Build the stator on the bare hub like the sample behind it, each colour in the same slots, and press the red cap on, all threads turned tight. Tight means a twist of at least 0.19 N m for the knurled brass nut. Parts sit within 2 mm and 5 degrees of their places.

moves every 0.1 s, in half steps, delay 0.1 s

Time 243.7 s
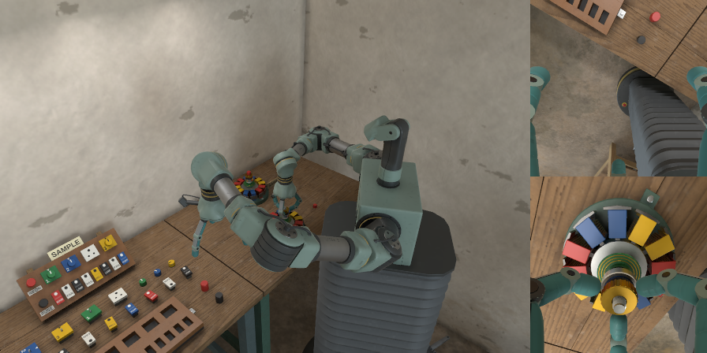C533 R514762583500600500576500436038t500473633i523514632m477513632e555707640 L461694469500600500471500596142t500582647i571459647m429459647e503652414

R503496500500332500500
R501496498500332500500
R501498498500332500500
R501498498500330500500
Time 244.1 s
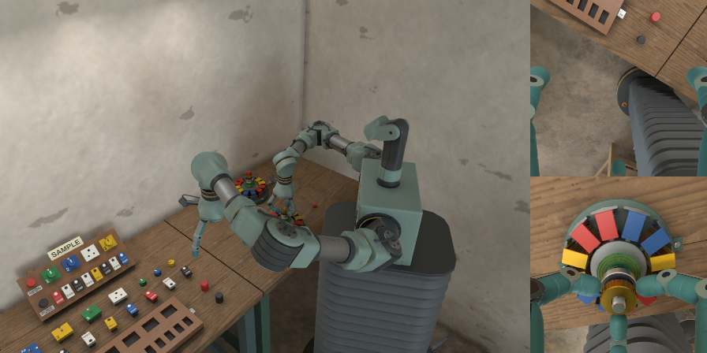C533 R514761583500600500598500518038t500473633i523514632m477513632e554701640 L461694469500600500471500596142t500582647i571459647m429459647e503652414

R503498500500330500500
R503498500500330500500
R503498500499330502500
R503496500499332502500
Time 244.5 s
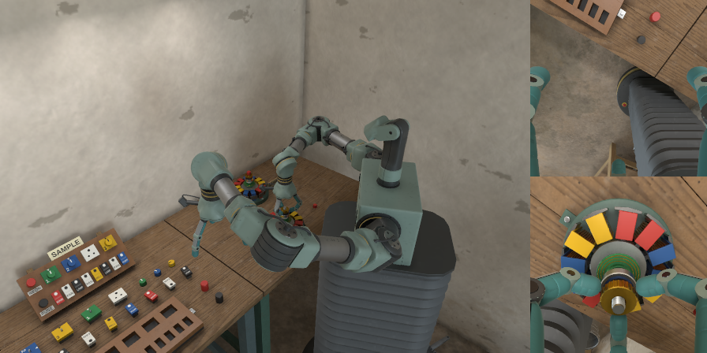C533 R514762583500600500548500588038t500473633i523514632m477513632e554696640 L461694469500600500471500596142t500582647i571459647m429459647e503652414

R503496500499332502500t500505500i497498500m503498500
R503496500500332500500i496498500m504498500
R501498498502338501500t500505500i496498500m504498500
R501498498500380500500t500498500i496498500m504498500
